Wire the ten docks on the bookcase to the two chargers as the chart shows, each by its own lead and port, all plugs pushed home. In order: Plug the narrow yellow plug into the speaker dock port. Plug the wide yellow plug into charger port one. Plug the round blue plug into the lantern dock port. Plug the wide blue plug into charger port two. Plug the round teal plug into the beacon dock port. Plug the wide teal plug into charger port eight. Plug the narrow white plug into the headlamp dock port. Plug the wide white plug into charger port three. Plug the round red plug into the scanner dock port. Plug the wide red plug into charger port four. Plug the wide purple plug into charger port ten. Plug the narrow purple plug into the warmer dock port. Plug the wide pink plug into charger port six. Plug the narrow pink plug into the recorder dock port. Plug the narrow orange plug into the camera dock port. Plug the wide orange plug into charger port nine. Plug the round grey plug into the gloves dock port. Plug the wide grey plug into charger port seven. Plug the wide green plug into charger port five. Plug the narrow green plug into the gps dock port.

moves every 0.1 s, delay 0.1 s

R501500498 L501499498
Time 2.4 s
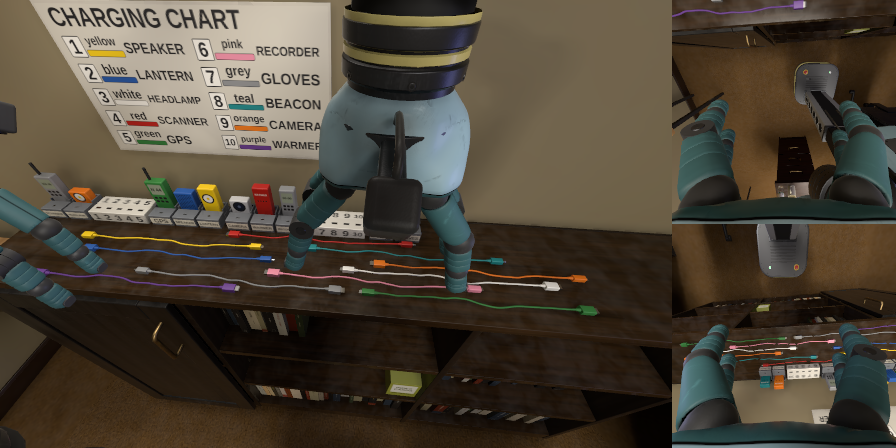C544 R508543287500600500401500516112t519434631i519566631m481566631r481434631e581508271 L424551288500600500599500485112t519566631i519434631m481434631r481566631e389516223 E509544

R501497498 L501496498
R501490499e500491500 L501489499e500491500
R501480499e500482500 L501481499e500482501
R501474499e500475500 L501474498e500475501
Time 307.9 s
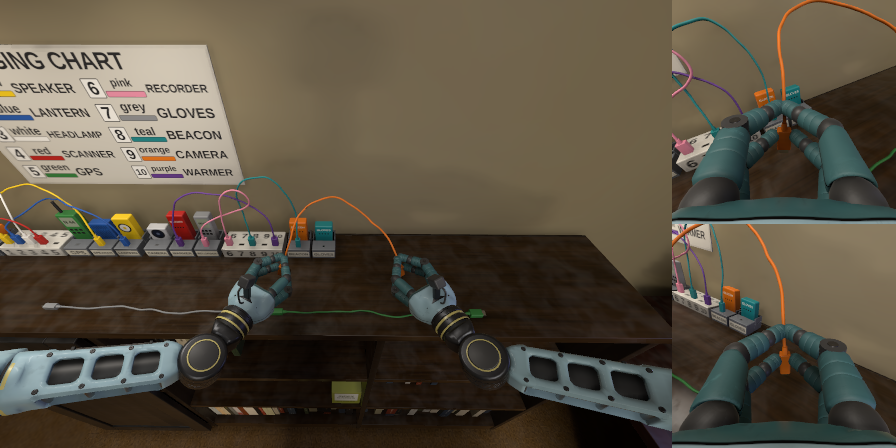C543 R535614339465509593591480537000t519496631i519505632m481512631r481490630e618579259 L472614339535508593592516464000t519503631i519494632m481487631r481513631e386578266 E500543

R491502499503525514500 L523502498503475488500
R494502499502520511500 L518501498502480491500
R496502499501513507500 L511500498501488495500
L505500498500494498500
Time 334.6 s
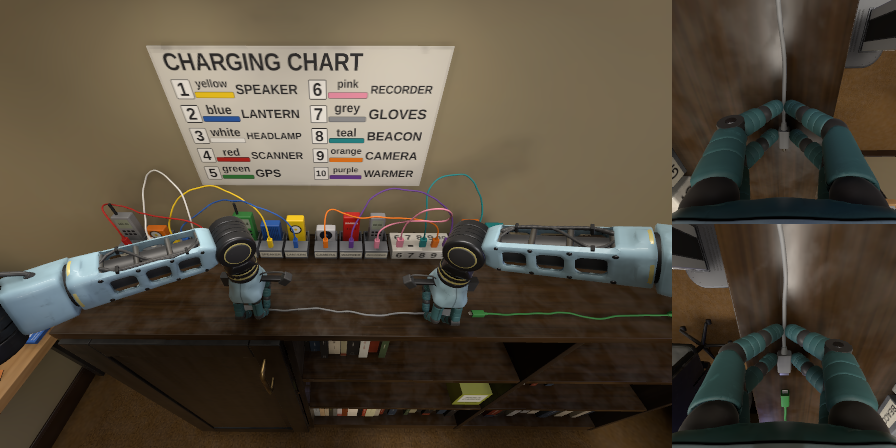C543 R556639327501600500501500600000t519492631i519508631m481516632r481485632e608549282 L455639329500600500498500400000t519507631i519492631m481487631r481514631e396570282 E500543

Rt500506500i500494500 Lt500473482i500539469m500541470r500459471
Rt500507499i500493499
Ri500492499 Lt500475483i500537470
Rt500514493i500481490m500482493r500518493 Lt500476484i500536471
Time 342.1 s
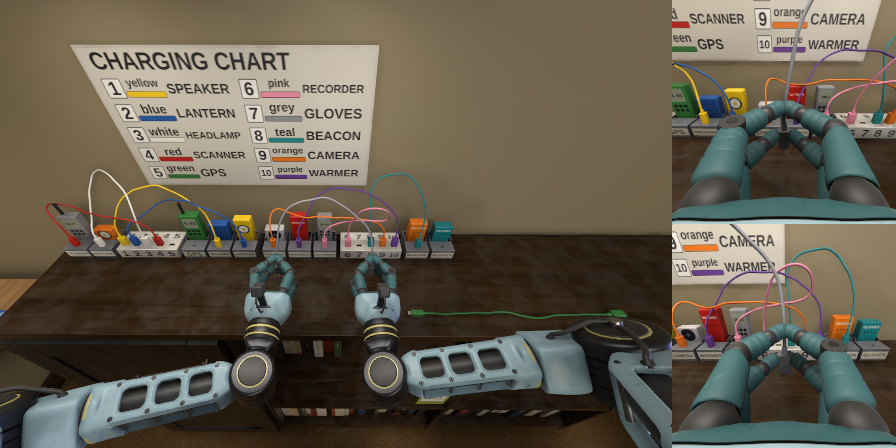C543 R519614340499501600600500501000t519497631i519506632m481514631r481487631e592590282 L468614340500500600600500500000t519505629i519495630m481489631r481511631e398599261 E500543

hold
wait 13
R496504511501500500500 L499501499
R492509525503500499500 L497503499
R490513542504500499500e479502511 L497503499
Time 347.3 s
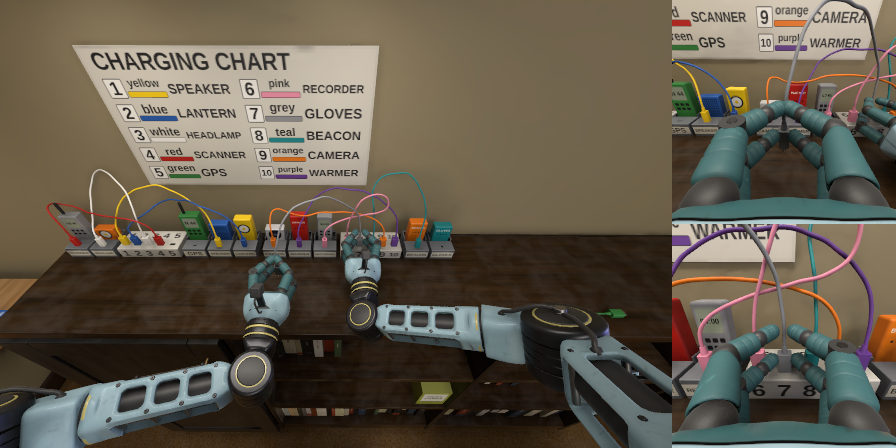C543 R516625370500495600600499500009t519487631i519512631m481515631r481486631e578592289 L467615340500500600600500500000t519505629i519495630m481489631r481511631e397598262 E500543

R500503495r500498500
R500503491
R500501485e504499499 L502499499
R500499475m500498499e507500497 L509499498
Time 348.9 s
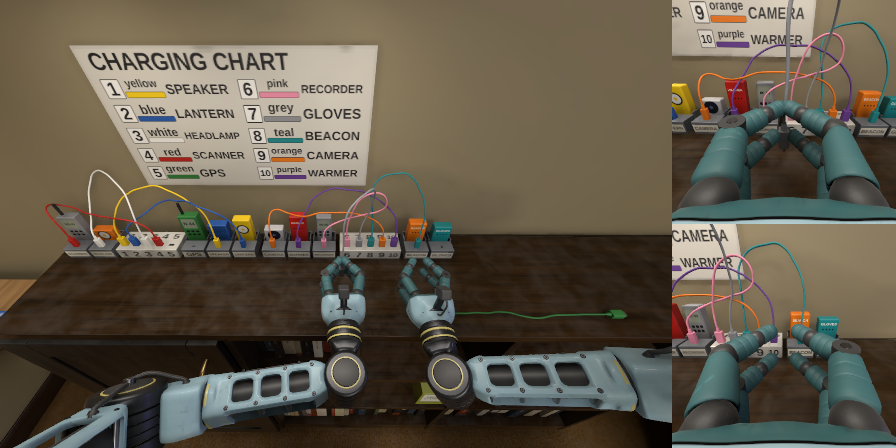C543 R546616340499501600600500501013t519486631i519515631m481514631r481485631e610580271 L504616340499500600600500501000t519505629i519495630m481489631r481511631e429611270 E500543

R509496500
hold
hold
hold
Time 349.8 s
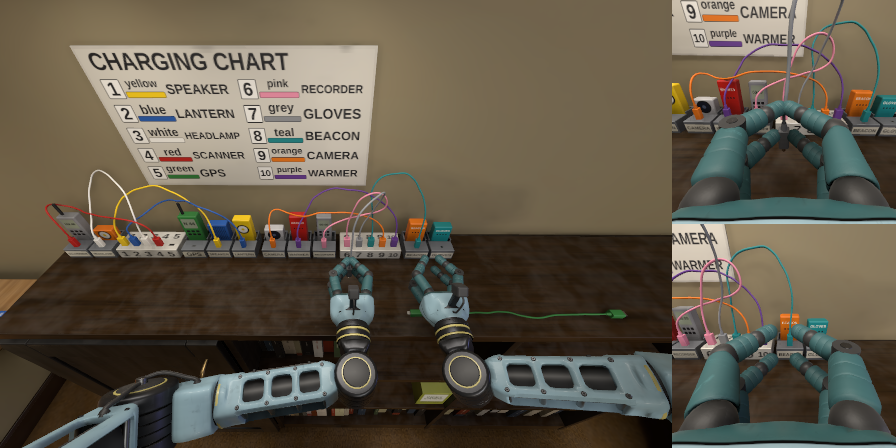C543 R551615340499501600600500501013t519486631i519515631m481514631r481485631e615576267 L507617340499500600600500501000t519505629i519495630m481489631r481511631e433611270 E500543

hold
hold
hold
B500494500
B500485500
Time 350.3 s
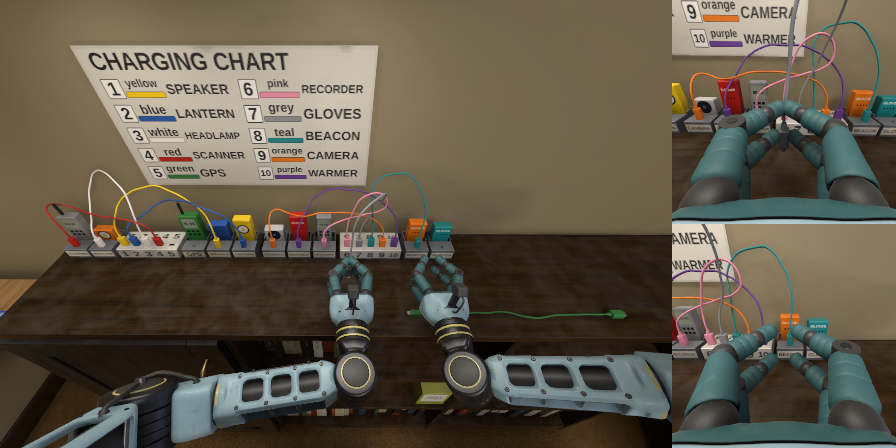C543 R551615340499501600600500501013t519486631i519515631m481514631r481485631e615576267 L507616340499500600600500501000t519505629i519495630m481489631r481511631e433611270 E500543

B501474500
B501464500
B501456501
B501450501
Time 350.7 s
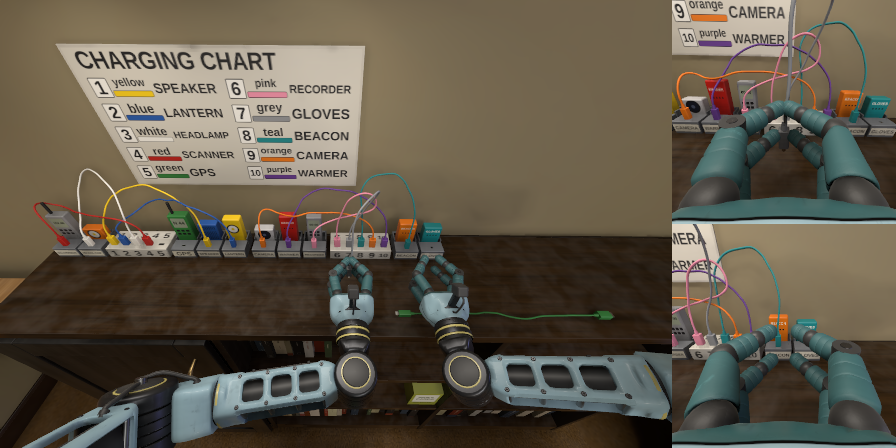C543 R552615340499501600600499501013t519486631i519515631m481514631r481485631e617576267 L508616340499500600600499501000t519505629i519495630m481489631r481511631e435611270 E500543

B501445501
B501443501
B501443500
B501446500
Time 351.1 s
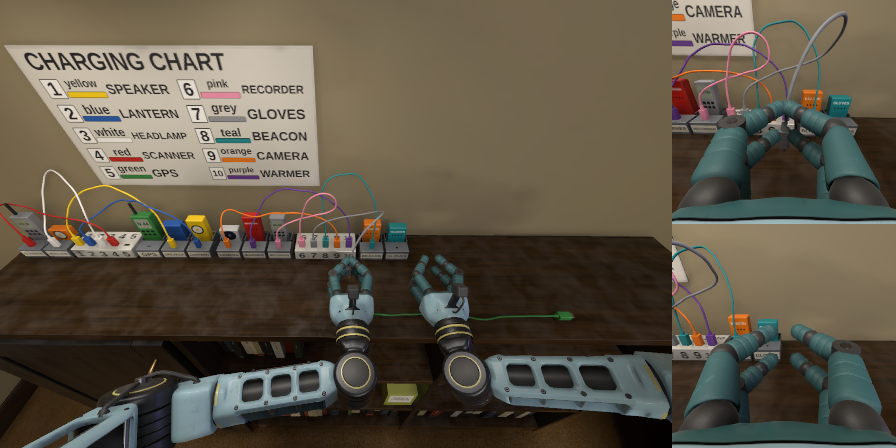C543 R551615340499501600600500501013t519486631i519515631m481514631r481485631e615576267 L507616340499500600600500501000t519505629i519495630m481489631r481511631e433611270 E500543

B501450501
B500456501
B500464500
B500474500
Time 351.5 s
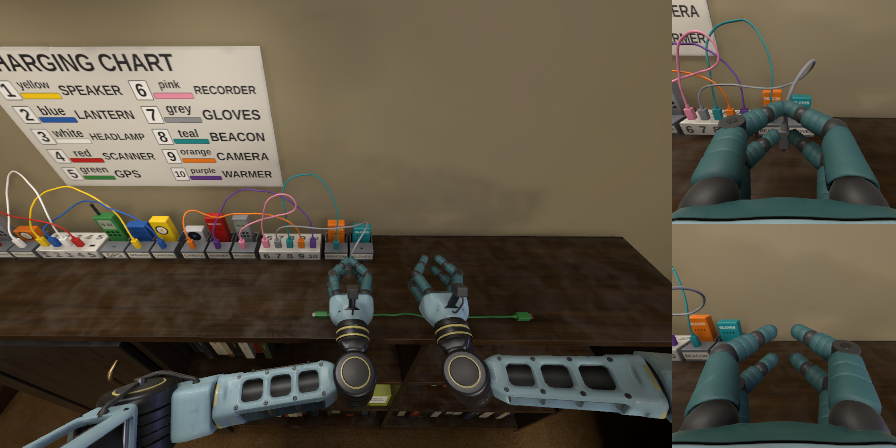C543 R550615340499501600600500501013t519486631i519515631m481514631r481485631e613576267 L506617340499501600600500501000t519505629i519495630m481489631r481511631e431611270 E500543

B501485500
hold
L496500499
hold
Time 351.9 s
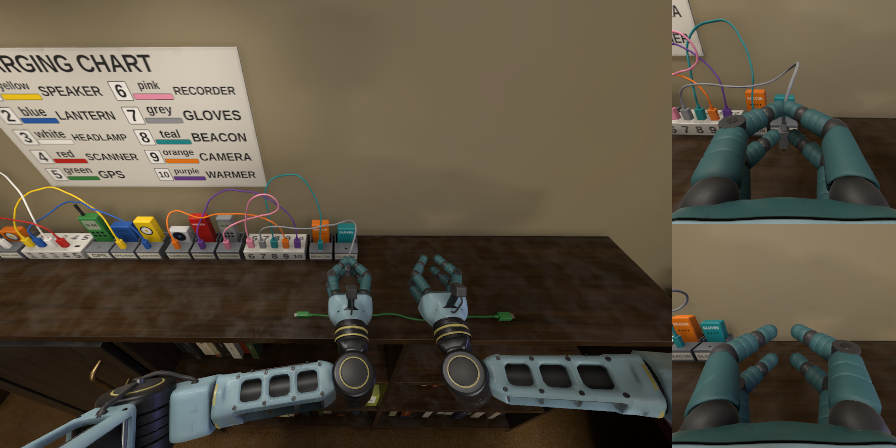C543 R550615340499501600600500501013t519486631i519515631m481514631r481485631e613576267 L506616340499500600600500501000t519505629i519495630m481489631r481511631e430611270 E500543

hold
hold
hold
hold
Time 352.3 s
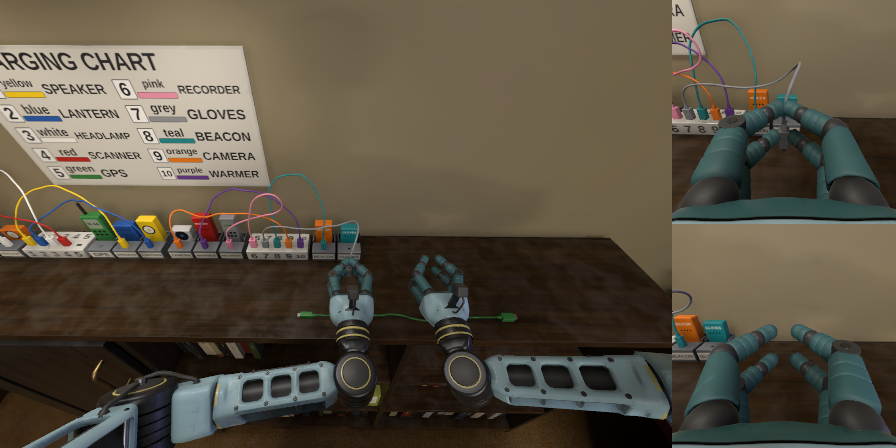C543 R551615340499501600600500501013t519486631i519515631m481514631r481485631e615576267 L507617340499500600600500501000t519505629i519495630m481489631r481511631e433611270 E500543

hold
hold
hold
hold
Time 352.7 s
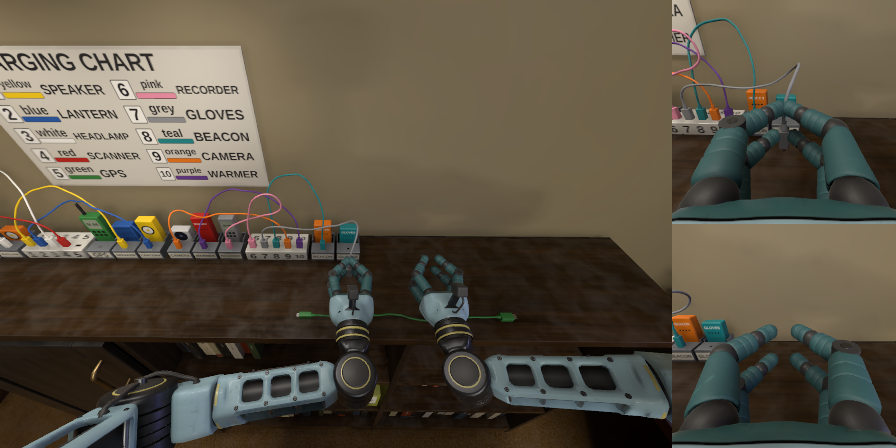C543 R551615340499501600600500501013t519486631i519515631m481514631r481485631e615576267 L507617340499501600600500501000t519505629i519495630m481489631r481511631e433611270 E500543

R501500494501501500500 L501503510
R502500491 L501506524499501499500
R501500492 L501507540
R500499496501500500500 L501507549e512489518
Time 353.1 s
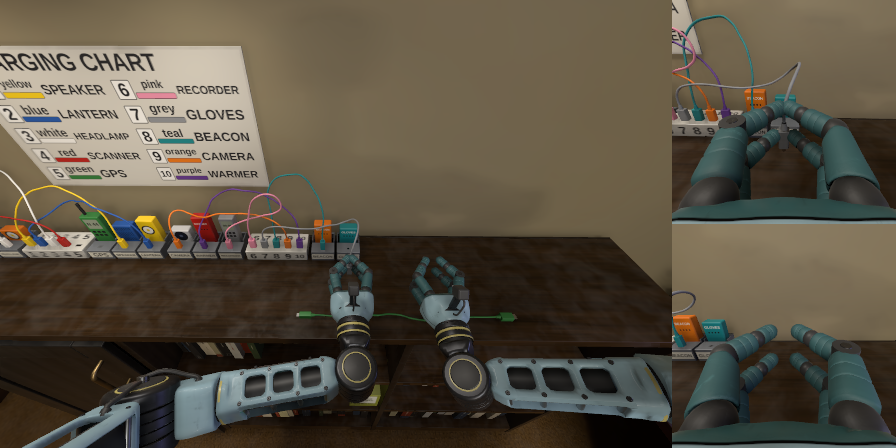C543 R551615339500501600600500500013t519486631i519515631m481514631r481485631e615577266 L507618344500501600600499500000t519505629i519495630m481489631r481511631e434611271 E500543

L500505550e513487519
L499504544e512487516
L499502532
L498501521
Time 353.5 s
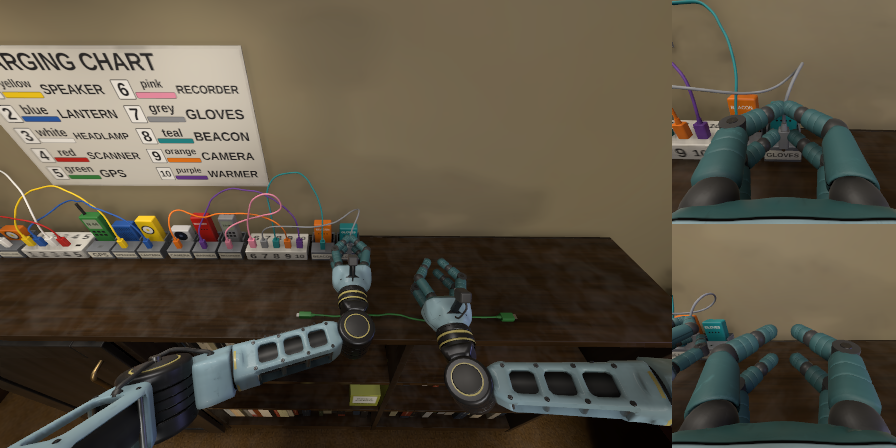C543 R552615338500500600600500500013t519486631i519515631m481514631r481485631e615577266 L508620361500501600600499500000t519505629i519495630m481489631r481511631e439607277 E500543

L498500511
hold
hold
hold
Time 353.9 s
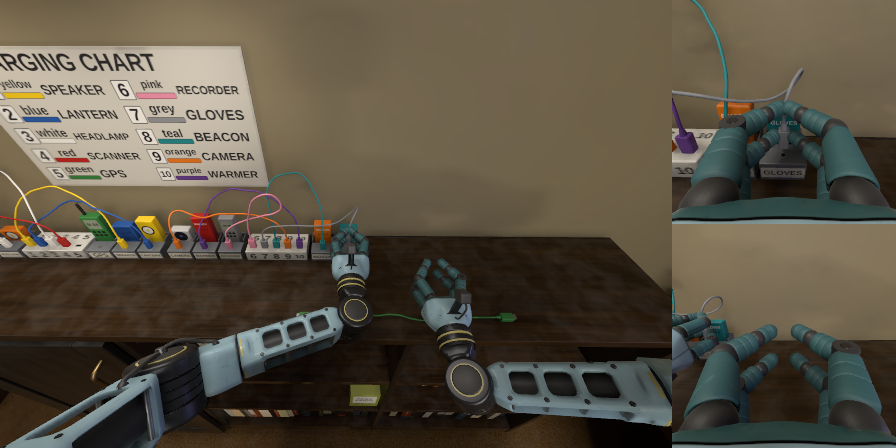C543 R552615338500500600600500500013t519486631i519515631m481514631r481485631e615577266 L508621367500501600600499500000t519505629i519495630m481489631r481511631e441605279 E500543

hold
hold
hold
R498499498
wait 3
L499500498
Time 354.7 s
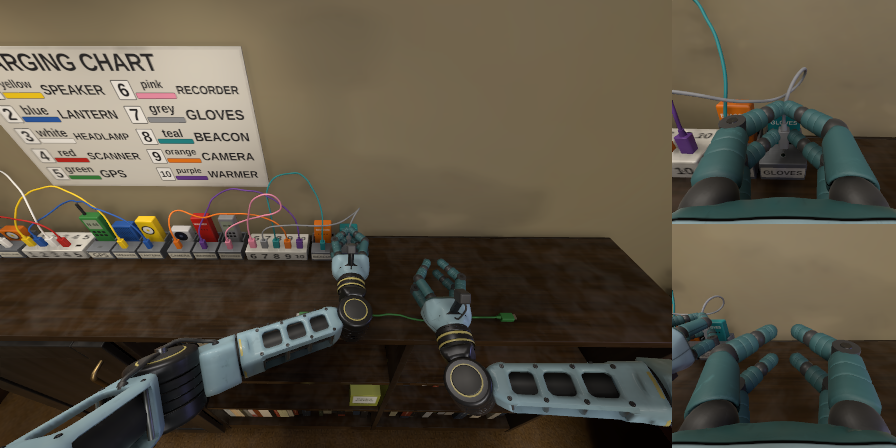C543 R551615338500500600600500500013t519486631i519515631m481514631r481485631e615577266 L508621367500501600600499500000t519505629i519495630m481489631r481511631e441605279 E500543

L499502498
L499503498
L499503498
L499503498
L499503499
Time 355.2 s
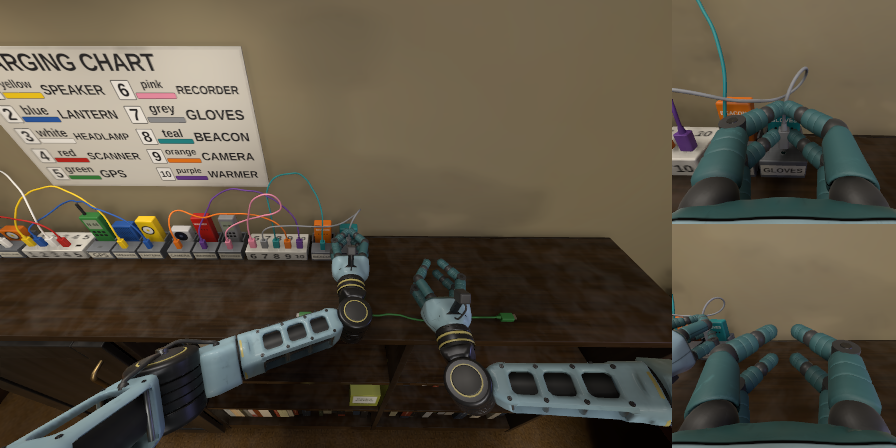C543 R551615338500500600600500500013t519486631i519515631m481514631r481485631e615577266 L508622367500501600600499500000t519505629i519495630m481489631r481511631e441605278 E500543

L499504499
L499505500
L499507500
L499508500
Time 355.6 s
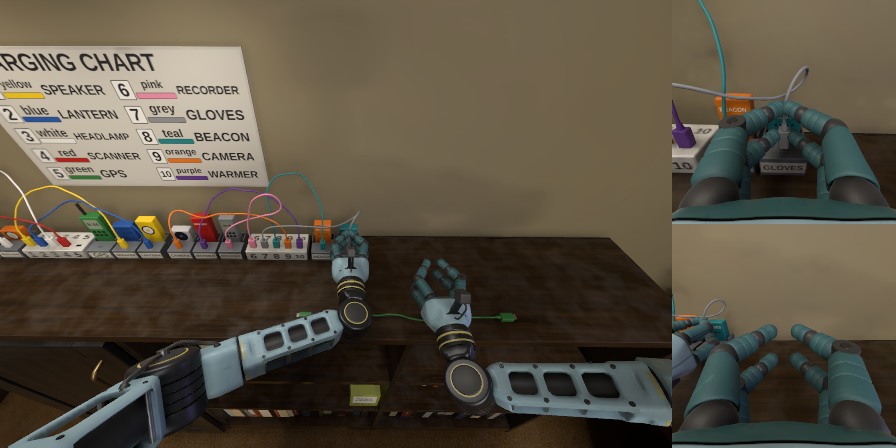C543 R551615338500500600600500500013t519486631i519515631m481514631r481485631e615577266 L508623367500501600600499500000t519505629i519495630m481489631r481511631e441606278 E500543

L499510501
L499510501
L498510501
hold
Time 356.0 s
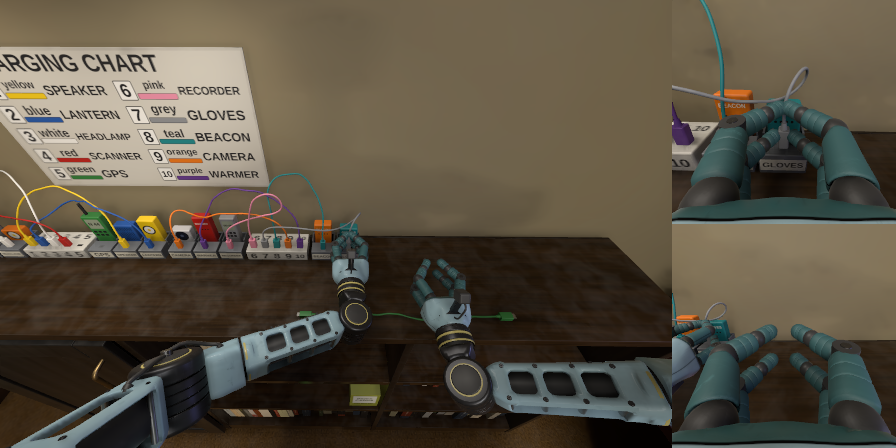C543 R551615338500500600600500500013t519486631i519515631m481514631r481485631e615577267 L508625368500501600600499500000t519505629i519495630m481489631r481511631e443606279 E500543

hold
L499502499i500535472m500539471r500461472
L499498498t500484490i500526482m500531481r500469481
Lt500499498i500506495m500512494r500489494
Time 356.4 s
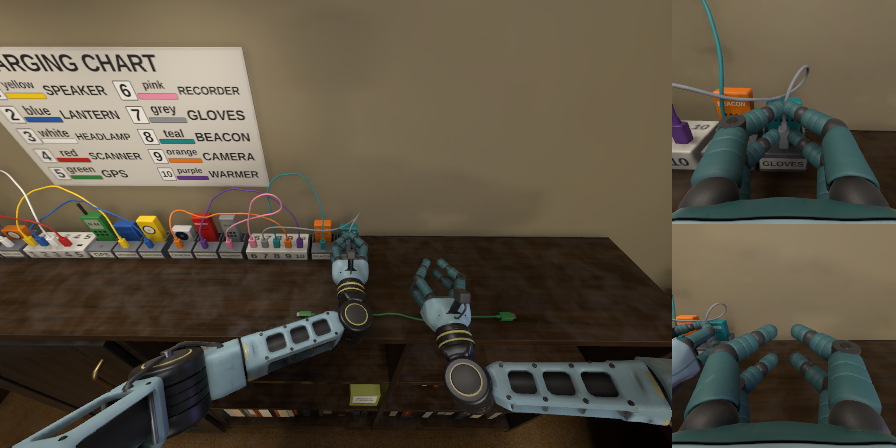C543 R551615338500500600600500500013t519486631i519515631m481514631r481485631e615577267 L508625368500501600600499500000t519505629i519495630m481489631r481511631e443606279 E500543

Lt500511501i500490501m500496500r500504500
R498497496499496499500 Lt500512501i500487501m500494500r500506500
R497496495498491498500 Lt500510502m500494500r500506501
R497495494497484496500 Li500493501
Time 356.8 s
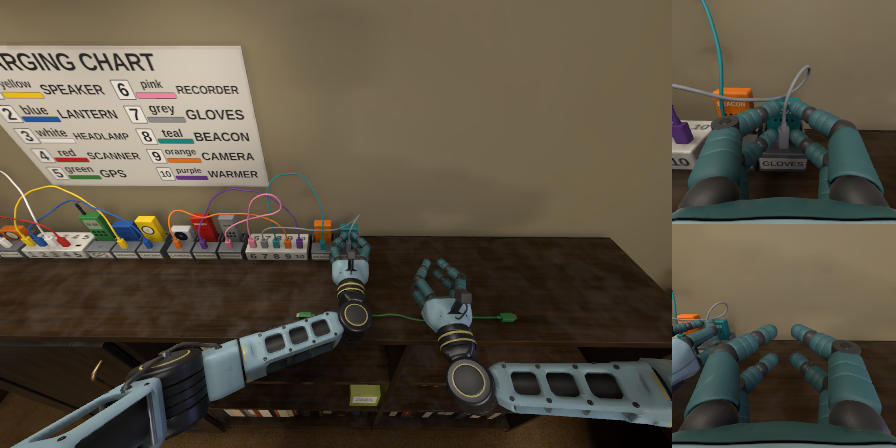C543 R551615337497501600600499503013t519486631i519515631m481514631r481485631e616576265 L508625367500502600600499500012t519515630i519487630m481485631r481515631e442606277 E500543

R497495494496480494500 L498498497m500499500r500501500
R497495493495478493500 L498499493
R497496493494478492500 L498499486e494502498
R498497493493478490500 L499500471e490506493
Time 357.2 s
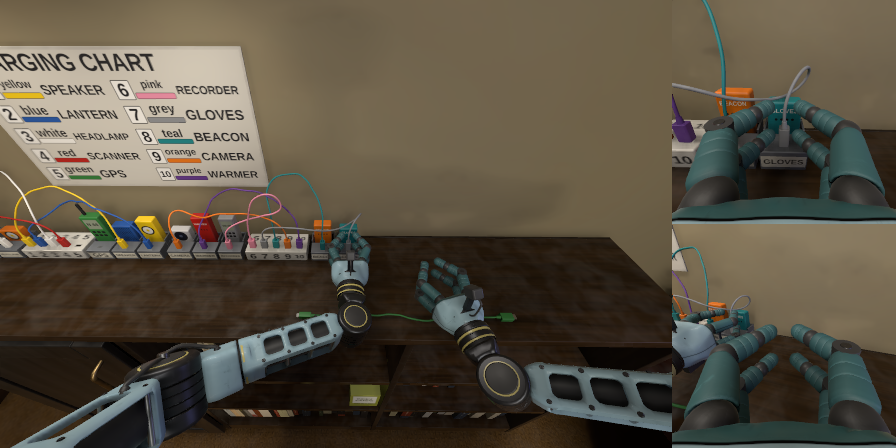C543 R550614336474507596596493527013t519486631i519515631m481514631r481485631e621569257 L507625366500501600600499500019t519518631i519483631m481482631r481517631e441606277 E500543

R499497494493479489500 L499499457t500499500e486510487
R501498494493480488500 L498498442e483513481
R501499494493480487500 L496496434501502500500e479513478
R503500494493481486500 L483493436503509502500e457505480
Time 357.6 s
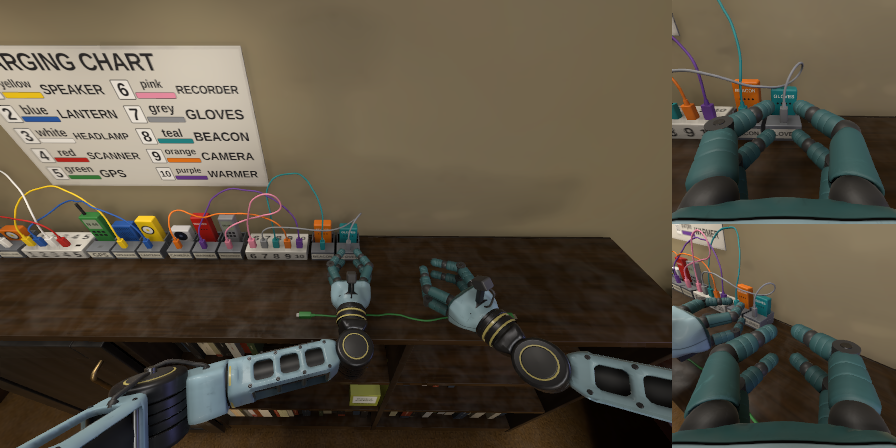C543 R549613334452520585584484551013t519486631i519515631m481514631r481485631e626562247 L507624349501502600600499499018t519517631i519483631m481483631r481517631e436609273 E500543

R504500495492481485500 L468491447504518504500
R504501495492482485500 L452492466505524509500
R504501496492482485500 L441494482505527514500
R506503496492483485500 L438494490503527518500
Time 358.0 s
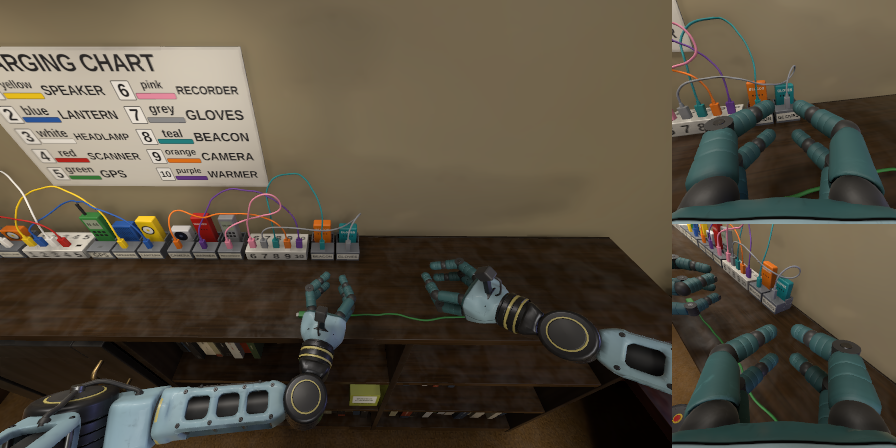C543 R551614332439538570566476571013t519486631i519515631m481514631r481485631e627558242 L496622332524499597597507476018t519517631i519483631m481483631r481517631e414607267 E500543

R508503496491484484500 L438493491500527520500
R510505495491484484500 L440492491497525523500
R511505495490485484500 L440492493494524524500
R511505495490486483500 L442493495491522525500
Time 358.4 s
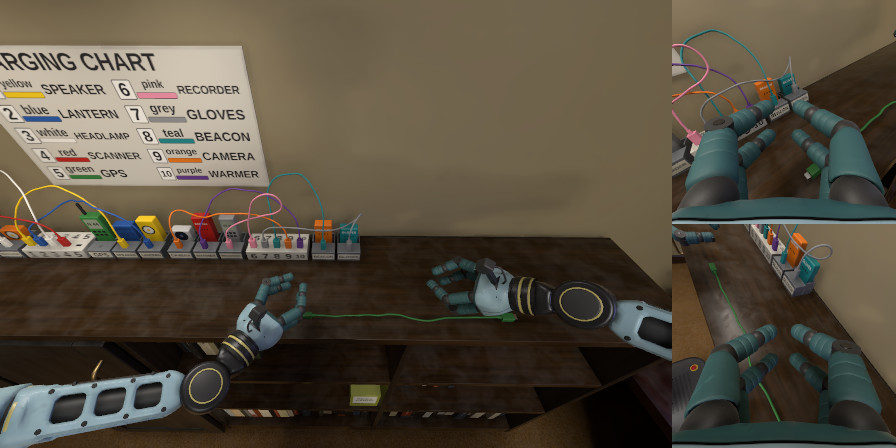C543 R554616330436557551544473586013t519486631i519515631m481514631r481485631e628557241 L475620329553511584579529446018t519517631i519482631m481483631r481517631e385584258 E500543

R510505496490487483500 L446494498489521524500
R508505497491490485500 L458496500490517520500
R507504498493493489500 L471497500491513515500
R506503498494495490500e500500507 L480498501492511511500e497483494
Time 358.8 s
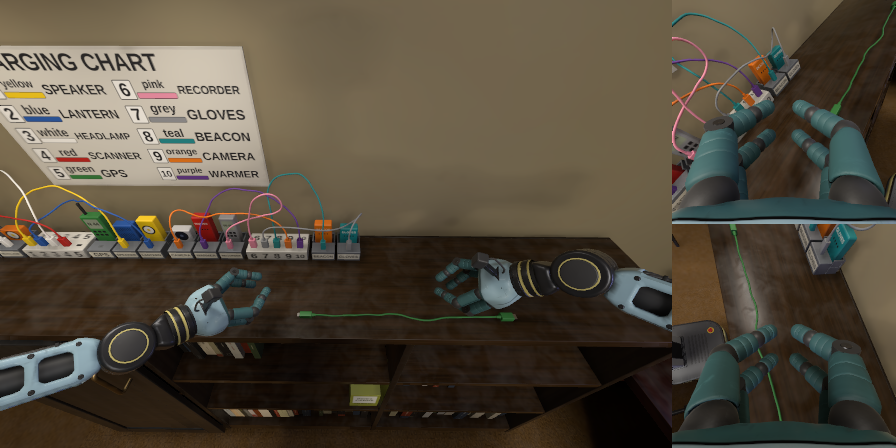C543 R558619329442574534526477594013t519486631i519515631m481514631r481485631e627557246 L458619328565537567554539426018t519517631i519482631m481483631r481517631e374563245 E500543

R505503497495495491500e498500511 L482498501491510510500e499491499
R506504497493495489500 L482499501488511512500e498492501
R508505497492494485500 L481502501484514515500e500496509
R509506497490493481500 L485503501480516518500e503496521
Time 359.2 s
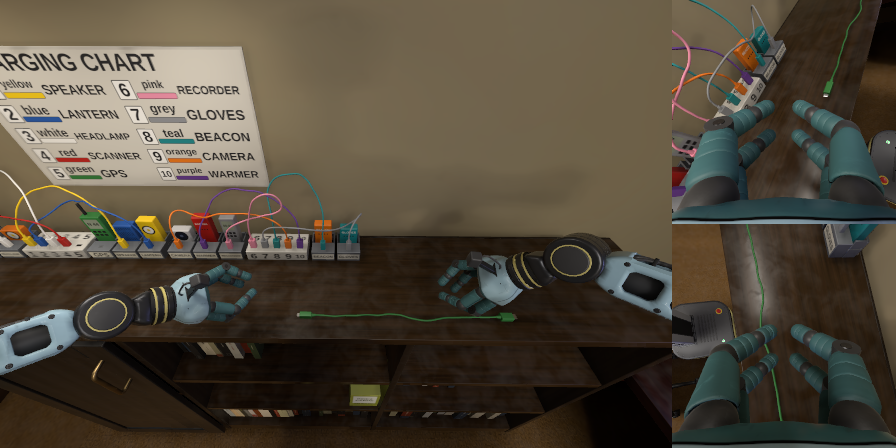C543 R560620328450583524517482597013t519486631i519515631m481514631r481485631e626557250 L451619328567554551537535414018t519517631i519482631m481483631r481517631e373559243 E500543

R510507497490493479500 L491504501477516519500e506497533
R511507497491494478500 L499505500477513522500e511496543
R511507497491495478500 L506505499479511525500
R513507496492496478500 L512505497482508528500
